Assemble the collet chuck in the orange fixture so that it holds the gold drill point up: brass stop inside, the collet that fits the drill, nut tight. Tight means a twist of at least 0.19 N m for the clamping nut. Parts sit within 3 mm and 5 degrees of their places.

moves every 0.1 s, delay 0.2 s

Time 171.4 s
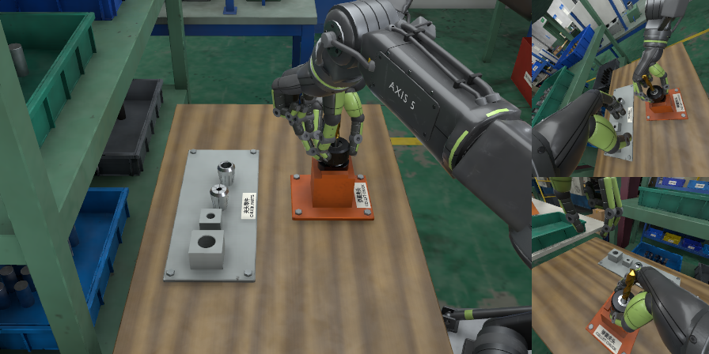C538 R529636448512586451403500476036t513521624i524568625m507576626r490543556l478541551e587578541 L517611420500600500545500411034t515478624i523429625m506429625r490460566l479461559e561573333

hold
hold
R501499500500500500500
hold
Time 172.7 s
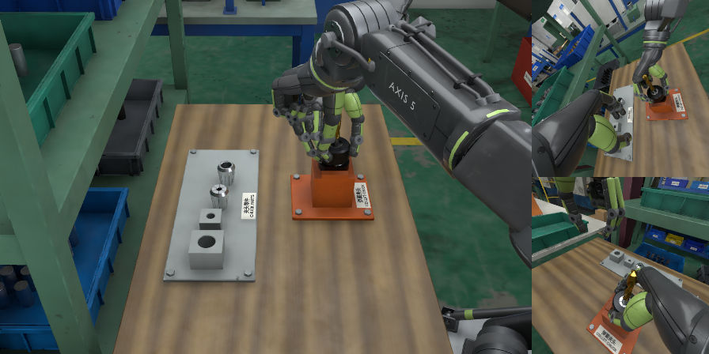C538 R529636447513586451404499474037t516520624i524568625m506576626r490543556l478541551e586579541 L517611420500600500545500411034t515478624i523429625m506429625r490460566l479461559e561573333

Rt501486501i500522500m500513500r500498507l501497504
Rt501493500i500510500m500504500l501499505
Rt501500500i500500501m500497500r500500504
Rm500497500r500500502l500500502
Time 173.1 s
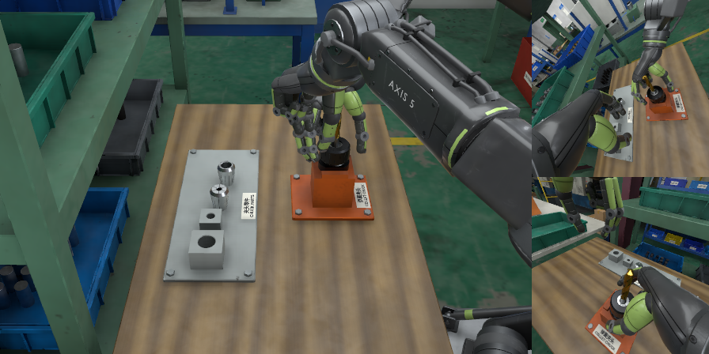C538 R529636448513586451403500474077t514502624i524592625m506595625r490542560l478540554e586579541 L517611421500600500545500411034t515478624i523429625m506429625r490460566l479461559e561573333

Ri500498500r500500502l500500502
hold
R501496503r500500502l500500502
R500493506r500499501
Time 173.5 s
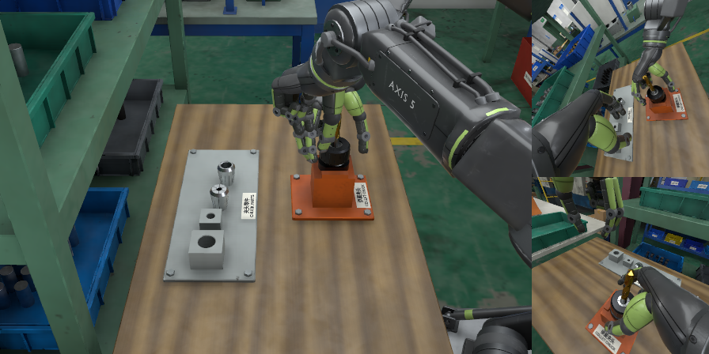C538 R529636448513586451403500474075t515502624i524591626m506592625r490541564l479539558e586579541 L517611421500600500545500411034t515478624i523429625m506429625r490460566l479461559e561573333

R497486513r500499501
R495478521
R494470526
R493463530
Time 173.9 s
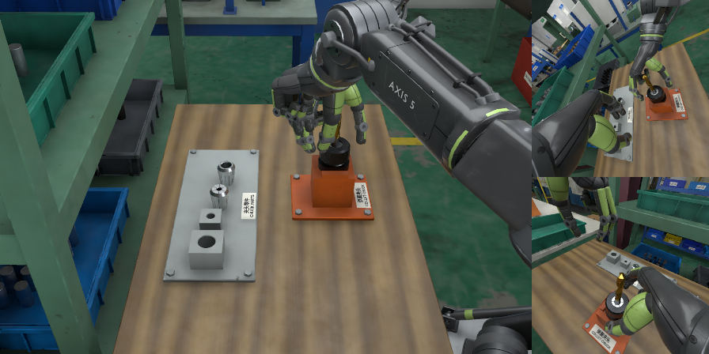C538 R528632452513586451403500474075t515502624i524591625m506592625r490540566l478539559e588578543 L517611421500600500545500411034t515478624i523429625m506429625r490460566l479461559e561573333

R493463529
R494466525
R496474518
R498483511
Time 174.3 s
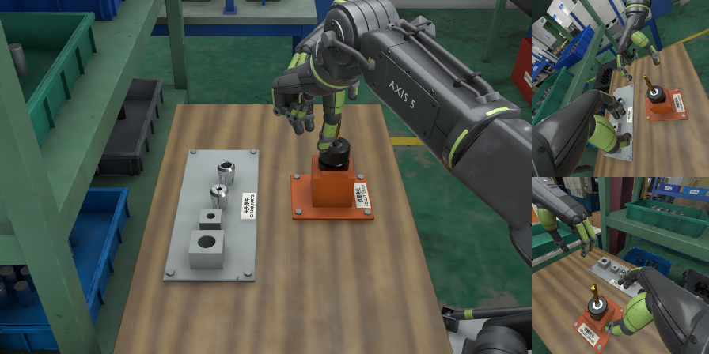C538 R525617464513586451403500474075t515502624i524591625m506591625r490540566l478539559e594578549 L517611421500600500545500411034t515478624i523429625m506429625r490460566l479461559e561573333

R500490506
hold
hold
hold
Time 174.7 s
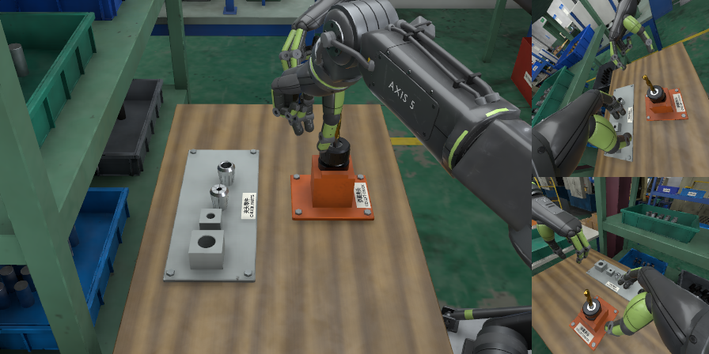C538 R524611468513586451404500474075t515502624i524591625m506591625r490540566l478539559e596578551 L517611421500600500545500411034t515478624i523429625m506429625r490460566l479461559e561573333

R498505498500496500500e495503497
R496511495500491500500i500501500
R494518493500486500500
R492522491500483500500m500501500
R492524490500481500500
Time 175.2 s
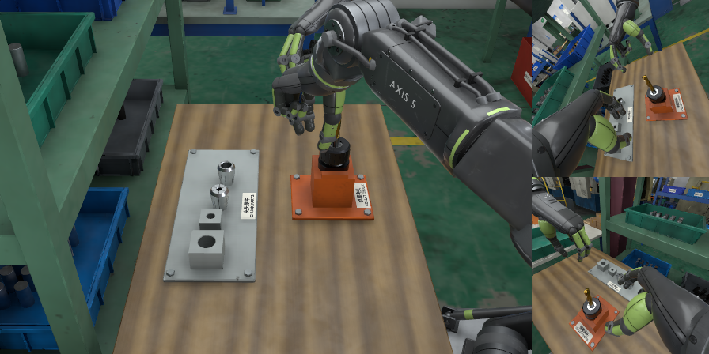C538 R523613467516586453405500467075t515502624i524591625m506591625r490540566l478539559e594580550 L517611421500600500545500411034t515478624i523429625m506429625r490460566l479461559e561573333

R494523488500482500500
R505520482500489501500
R517515476
R518510479
